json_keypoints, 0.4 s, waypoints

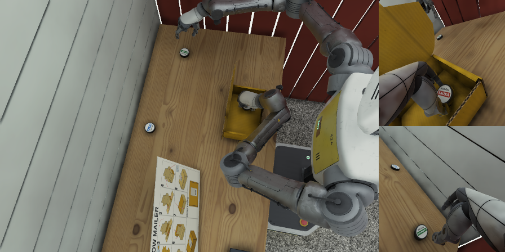R 696 -507 146, 19 8 -98, 89 41 21, 42, tips 12 11 134, 16 91 136, 7 47 80, -11 43 72. L 363 -249 20, 0 0 -100, -94 34 0, 32, tips 13 -16 134, 16 -80 136, 7 -48 68, -11 -46 60. Base. Camera 428 355 1388, 13 -31 -94, -98 -18 -7
{"right": {"points": [673.6, -517.0, 263.0, 668.6, -519.6, 139.2, 723.8, -494.3, 152.0], "thumb": [12.0, 10.6, 134.1], "index": [16.4, 90.6, 135.7], "middle": [6.6, 47.3, 79.9], "ring": [-11.1, 43.4, 71.6]}, "left": {"points": [362.7, -249.4, 140.2, 338.4, -240.4, 20.2, 387.5, -258.1, 20.3], "thumb": [12.8, -15.7, 134.2], "index": [16.3, -79.7, 136.0], "middle": [6.8, -48.3, 67.7], "ring": [-10.7, -46.2, 60.1]}, "base": [0.0, 0.0, 0.000]}

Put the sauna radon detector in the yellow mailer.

{"right": {"points": [673.6, -516.9, 263.0, 668.4, -519.7, 139.2, 724.0, -494.2, 152.0], "thumb": [12.5, 10.5, 134.1], "index": [16.4, 91.5, 135.7], "middle": [6.6, 47.2, 79.5], "ring": [-11.0, 43.3, 71.0]}, "left": {"points": [363.0, -249.7, 140.3, 336.4, -239.9, 20.2, 390.2, -259.3, 20.3], "thumb": [11.8, -12.4, 134.1], "index": [16.3, -83.2, 135.9], "middle": [6.8, -48.1, 68.0], "ring": [-10.6, -45.4, 60.7]}, "base": [-0.1, 0.0, 0.000]}
